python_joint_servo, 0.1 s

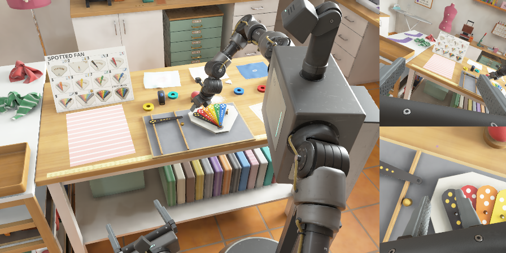R joints 50 79 -95 113 -33 -49 -33, 379 -557 85, 37 -33 -87, -66 -75 0, 38. L joints 15 59 18 108 -60 31 -110, 509 377 474, 52 -85 -9, -85 -52 9, 110. Torso joints 909. Camera 372 832 1152, 2 -76 -65, -100 -3 1
right.servo_j([0.874, 1.377, -1.666, 1.964, -0.573, -0.857, -0.574])
right.gripper.move(0.038)
left.servo_j([0.257, 1.029, 0.317, 1.879, -1.043, 0.535, -1.922])
left.gripper.move(0.110)
torso.move(0.909)

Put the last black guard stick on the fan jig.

right.servo_j([0.987, 1.272, -1.677, 1.844, -0.683, -0.791, -0.854])
left.servo_j([0.259, 1.029, 0.314, 1.877, -1.043, 0.535, -1.923])
